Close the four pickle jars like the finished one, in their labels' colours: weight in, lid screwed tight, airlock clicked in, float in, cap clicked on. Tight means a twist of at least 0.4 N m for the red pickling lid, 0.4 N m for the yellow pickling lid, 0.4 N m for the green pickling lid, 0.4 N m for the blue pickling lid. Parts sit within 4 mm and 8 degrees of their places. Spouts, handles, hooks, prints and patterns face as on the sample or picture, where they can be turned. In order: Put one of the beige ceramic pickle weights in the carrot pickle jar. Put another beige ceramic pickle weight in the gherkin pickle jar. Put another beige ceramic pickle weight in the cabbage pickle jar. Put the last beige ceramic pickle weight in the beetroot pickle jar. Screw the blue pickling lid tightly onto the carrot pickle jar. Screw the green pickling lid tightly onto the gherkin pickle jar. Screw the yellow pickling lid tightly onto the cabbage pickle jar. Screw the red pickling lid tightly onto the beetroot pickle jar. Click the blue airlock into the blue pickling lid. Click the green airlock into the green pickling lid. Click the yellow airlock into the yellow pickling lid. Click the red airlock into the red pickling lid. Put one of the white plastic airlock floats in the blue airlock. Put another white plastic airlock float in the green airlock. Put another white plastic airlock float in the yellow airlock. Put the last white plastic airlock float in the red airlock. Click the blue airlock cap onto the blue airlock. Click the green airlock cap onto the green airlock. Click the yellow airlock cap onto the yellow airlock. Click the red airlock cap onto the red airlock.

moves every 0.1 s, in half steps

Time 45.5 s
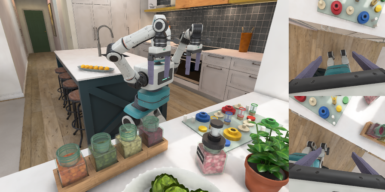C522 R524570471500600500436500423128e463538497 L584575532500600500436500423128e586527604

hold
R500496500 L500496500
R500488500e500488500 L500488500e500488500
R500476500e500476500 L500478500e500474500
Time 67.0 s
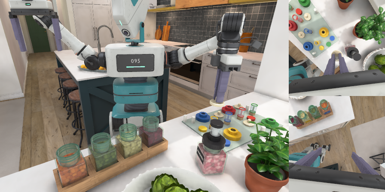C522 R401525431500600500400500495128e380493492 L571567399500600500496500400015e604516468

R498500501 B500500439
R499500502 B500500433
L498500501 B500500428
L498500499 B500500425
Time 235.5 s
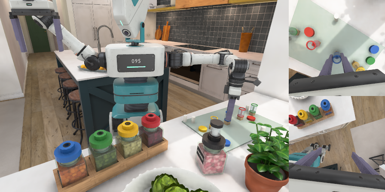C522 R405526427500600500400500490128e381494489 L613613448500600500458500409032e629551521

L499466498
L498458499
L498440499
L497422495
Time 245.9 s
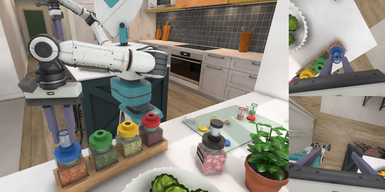C522 R367526551500600500443500582128e409494602 L446581358500600499400500493032e512530390

hold
hold
hold
L500496500
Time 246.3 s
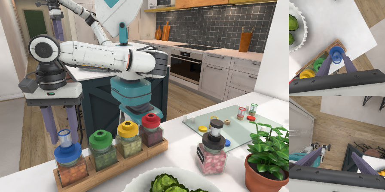C522 R367526551500600500443500582128e409494602 L446581358500600500400500493046e513530390

L500472500
L499448502
L493440522
L485444545
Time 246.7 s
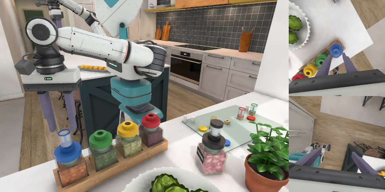C522 R367526551500600500443500582128e409494602 L445570362500600500400500493046e511527391

L477466568e496478507
L472490584e499486504
L475502579e499492502
L479502563
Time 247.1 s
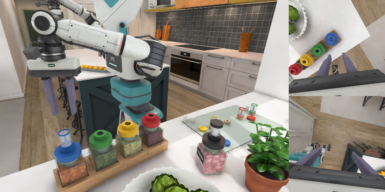C522 R367526551500600500443500582128e409494602 L440567378500600499400500493046e510523393

L489500536
L497500511
hold
hold
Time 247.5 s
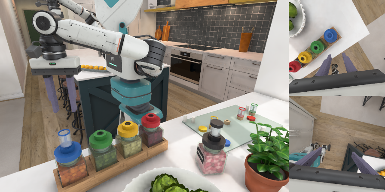C522 R367526551500600500443500582128e409494602 L439567381500600499400500493046e510523393

B500500502
B500500507
B500500515
B500500523
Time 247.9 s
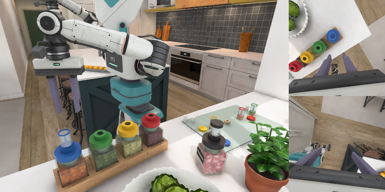C522 R366526548500600500441500581128e407494600 L442567380500600500400500490046e513523393

B500500530
R499500498 B500500537
L502500499 B500500544
B500500551
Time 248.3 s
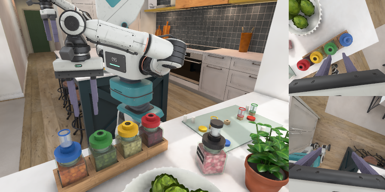C522 R363526531500600500431500573128e399494590 L462567375500600500403500477046e527523397

R501500498 B500500557
L502500499 B500500562
B500500567
B500500571
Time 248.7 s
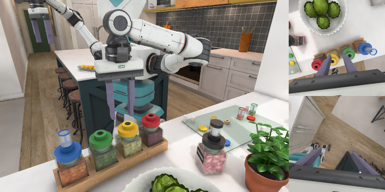C522 R364526509500600500420500560128e388494571 L487567372500600500408500461046e551523406

B500500574
B500500577
B500500580
B500500581
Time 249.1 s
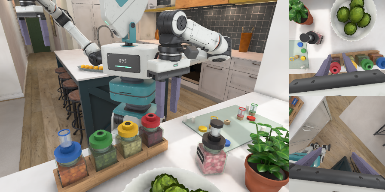C522 R372526476500600500407500536128e379494545 L527567377500600499422500438046e576523424

B500500581
R500500500 B500500581
B500500581
B500500579
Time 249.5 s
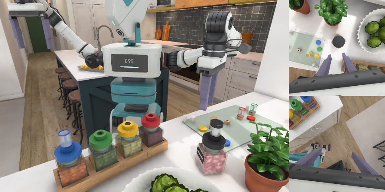C522 R387526448500600500401500512128e377494517 L562567391500600499440500420046e598523448

B500500576
B500500573
B500500570
B500500565
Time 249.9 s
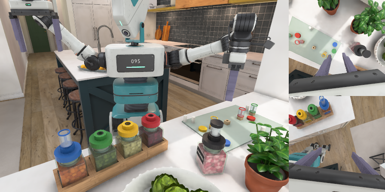C522 R406526427500600500401500490128e381494491 L590567410500600499459500409046e612523475

B500500560
B500500554
B500500548
R498500501 B500500542
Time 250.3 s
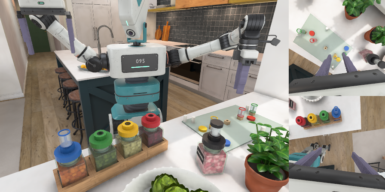C522 R421526415500600500403500475128e388494473 L605567426500600499472500404046e619523496

B500500535
L499500498 B500500528
B500500520
R498500501 L498500499 B500500512
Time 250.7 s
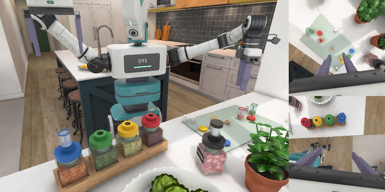C522 R431526410500600500406500467128e392494464 L613567436500600500481500402046e620523508

L498500499
hold
hold
hold
hold
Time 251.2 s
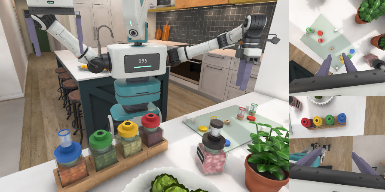C522 R431526409500600500406500466128e393494463 L614567437500600500482500402046e620523508

L521514515500488500504
L542528532500474500500
L560538548500464500500
L568544554500460500500
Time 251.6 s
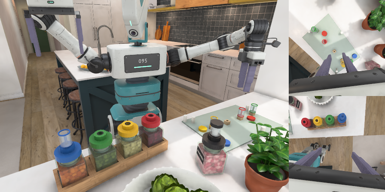C522 R431526409500600500406500466128e393494463 L622573443500600500499500400050e624527515

L571548556500456500500
L571548556500452500500
L571546556500450500500
L571546556502450499500
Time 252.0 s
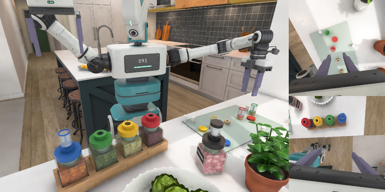C522 R431526409500600500406500466128e393494463 L638583455500600499534499406050e627535528

L571546556502452499500
L571546556500454500500
L568546554500460500500
L565544551500466500500
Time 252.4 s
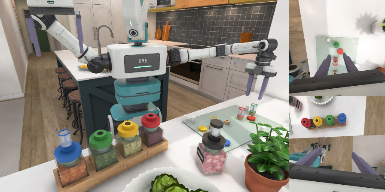C522 R431526409500600500406500466128e393494463 L653594468500600500565500424050e628542537

L552534540499478498500
L537522530501490498500
L519510516
hold
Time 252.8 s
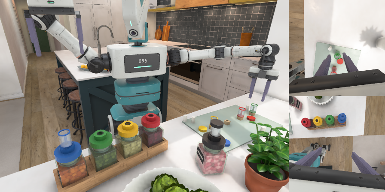C522 R431526409500600500406500466128e393494463 L662599474500600500572500431050e628544540

L499500498500500500500
L499500498
hold
L499504498
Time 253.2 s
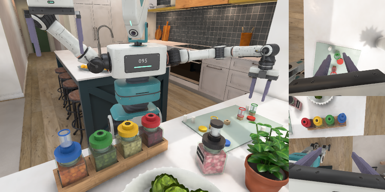C522 R431526409500600500406500466128e393494463 L662599474500600500573500431050e628544540

L494526491e499494498
L486550485
L489558488
L495558497
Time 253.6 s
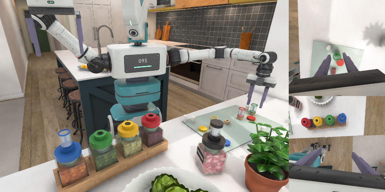C522 R431526409500600500406500466128e393494463 L660610472500600501572500431050e628544540

L500540500
L500522500
hold
L500502500
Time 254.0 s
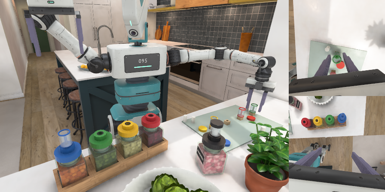C522 R431526409500600500406500466128e393494463 L660614472500600500572500431050e628546540

L500500500500500500475
hold
hold
hold
hold
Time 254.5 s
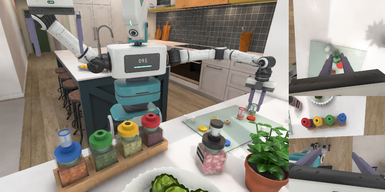C522 R431526409500600500406500466128e393494463 L660614472500600500572500431032e628546540

hold
hold
L500500500500500500490
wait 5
L500486500
L500474500
L500464500
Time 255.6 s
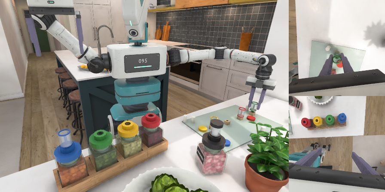C522 R431526409500600500406500466128e393494463 L660610472500600500572500431032e628545540

L499454498
L498434499
L492418494
L471420475
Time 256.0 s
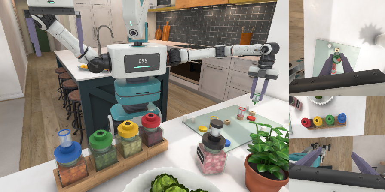C522 R431526409500600500406500466128e393494463 L658595471500600500573500431032e628543539

L445434457500500500500
L434444445
L431450444e496466460
L429452444e493462456
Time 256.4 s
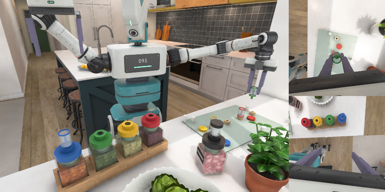C522 R431526409500600500406500466128e393494463 L644583459501600500573500431032e628536531

L429450444
L431450444
L431450444
L431450444
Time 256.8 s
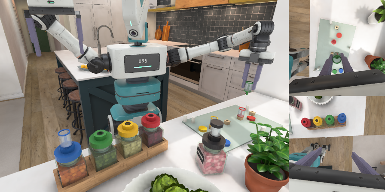C522 R431526409500600500406500466128e393494463 L630573448500600500573500431032e625528520

L434452445
L442460453
L455470464e480474464
L478484481e487482483
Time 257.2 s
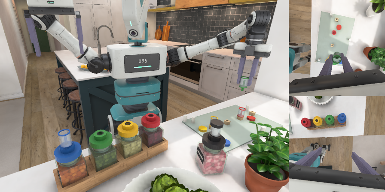C522 R431526409500600500406500466128e393494463 L616563438500600500573500431032e620522509

L495496495
hold
hold
hold
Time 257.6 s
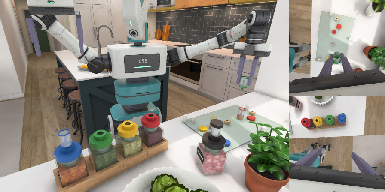C522 R431526409500600500406500466128e393494463 L616563438500600500573500431032e619521508

B500500495
L500500500 B500500487
B500500477
R498500501 L498500499 B500500468
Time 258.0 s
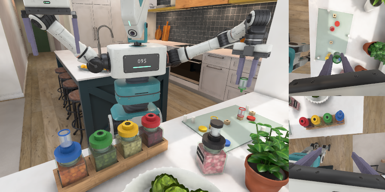C522 R426526413500600500404500471128e391494467 L612563431500600500569500428032e619521504

B500500459
R498500501 B500500452
L499498498 B500500445
R498500501 B500500438
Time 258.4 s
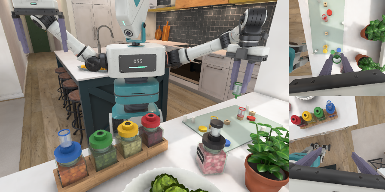C522 R409526424500600500401500486128e384494482 L596563413500600500557500418032e614521485

B500500432
L498500501 B500500428
B500500425
B500500422
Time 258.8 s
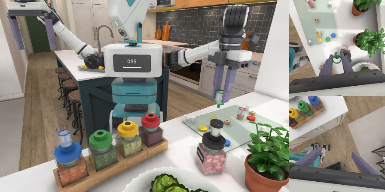C522 R389526445500600500400500509128e377494507 L569563392500600500537500407032e603521458

R499500502 L500500500 B500500421
B500500421
B500500422
B500500423
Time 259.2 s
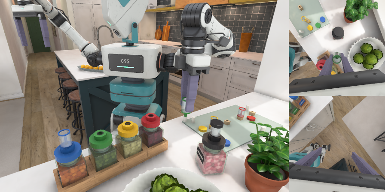C522 R375526469500600500405500530128e377494535 L539563378500600500516500401032e584521433

B500500426
B500500431
B500500437
R501500498 B500500443
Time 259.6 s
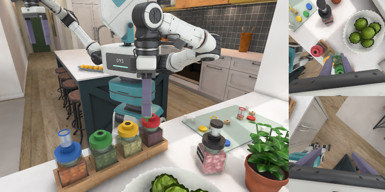C522 R366526495500600500413500550128e382494559 L507563371500600500494500400032e563521415

B500500449
L502500499 B500500457
B500500465
B500500474
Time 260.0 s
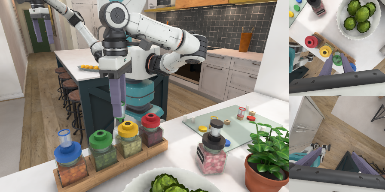C522 R363526513500600500421500562128e388494573 L485563370500600500480500402032e548521406

R501500498 L502500499 B500500483
L504500499
hold
hold
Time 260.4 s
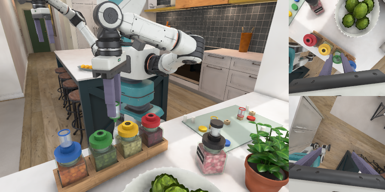C522 R363526515500600500423500563128e390494576 L482563370500600500478500402032e544521404

hold
hold
L475510507
L451522511
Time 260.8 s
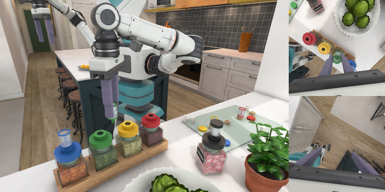C522 R364526515500600500423500563128e390494576 L479565371500600500478500402032e543521404

L437534512
L439544512
L461544508
L486538504
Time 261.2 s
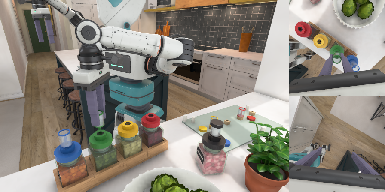C522 R363526515500600500423500563128e390494576 L468574374501600500478500403032e536523402

L498530501
L500522500
hold
L500502500
